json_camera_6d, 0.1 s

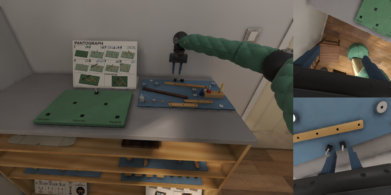R 203 -173 934, 0 83 56, -98 -11 16, 31. L -591 -207 263, 0 82 57, 99 -6 9, 110. Base. Head -6 34. Camera 465, 0 -82 -57
{"right": {"position": [0.203, -0.173, 0.934], "rotation": [-0.195, 0.554, -0.809, -0.981, -0.108, 0.163], "gripper": 0.031}, "left": {"position": [-0.591, -0.207, 0.263], "rotation": [-0.112, -0.562, 0.819, 0.994, -0.062, 0.094], "gripper": 0.110}, "base": [0.000, 0.000, 0.000], "head": [-0.112, 0.594]}

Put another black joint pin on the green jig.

{"right": {"position": [0.203, -0.171, 0.936], "rotation": [-0.196, 0.554, -0.809, -0.981, -0.108, 0.163], "gripper": 0.031}, "left": {"position": [-0.591, -0.207, 0.263], "rotation": [-0.113, -0.562, 0.819, 0.994, -0.063, 0.094], "gripper": 0.110}, "base": [0.000, 0.000, 0.000], "head": [-0.112, 0.595]}
